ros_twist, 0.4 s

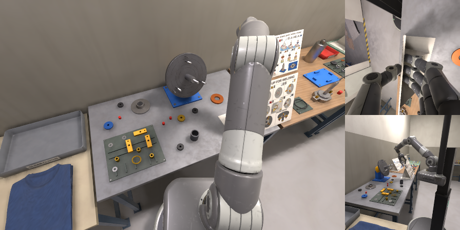R 595 -235 1114, -47 -19 -86, 80 33 -50, 0, tips 0 -13 175, 30 10 177, 0 9 177, -30 9 177. Base. Head 0 54. Camera 13 156 1694, 59 0 -81, 0 -100 0

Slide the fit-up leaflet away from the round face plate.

twist: {linear: {x: 0.012, y: -0.032, z: -0.003}, angular: {x: 0.00, y: 0.00, z: 0.00}}
gripper: {position: 0.000}
thumb: {thumb_x: 0.000, thumb_y: 0.000, thumb_z: 0.000}
index: {index_x: 0.000, index_y: 0.000, index_z: 0.000}
middle: {middle_x: 0.000, middle_y: 0.000, middle_z: 0.000}
ring: {ring_x: 0.000, ring_y: 0.000, ring_z: 0.000}
cmd_vel: {linear: {x: 0.000, y: 0.000}, angular: {z: 0.000}}
head: {pan: 0.00, tilt: 0.00}
